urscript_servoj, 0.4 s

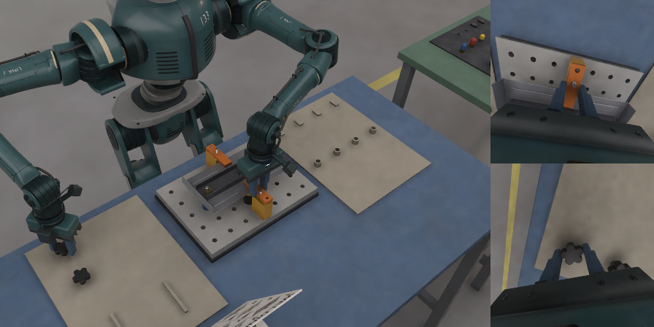R joints 75 102 -100 116 -99 66 -111, 274 -486 880, 0 0 -100, 81 59 0, 40. L joints 91 8 -98 81 93 -82 73, 466 -25 961, 0 -1 -100, 1 -100 1, 23. Torso joints 429. Base. Camera 1122 -622 1971, -53 45 -72, 62 78 3
servoj([1.3032, 1.7835, -1.7472, 2.0180, -1.7201, 1.1522, -1.9406]) # right
rq_move(162) # right
servoj([1.5960, 0.1465, -1.7152, 1.4216, 1.6221, -1.4292, 1.2744]) # left
rq_move(201) # left
set_torso([0.429])
set_base([0.000, 0.000, 0.0000])

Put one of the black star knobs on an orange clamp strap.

servoj([1.3009, 1.7796, -1.7485, 2.0143, -1.7205, 1.1491, -1.9400]) # right
rq_move(255) # right
servoj([1.5848, 0.1449, -1.7203, 1.4185, 1.6114, -1.4204, 1.2742]) # left
rq_move(255) # left
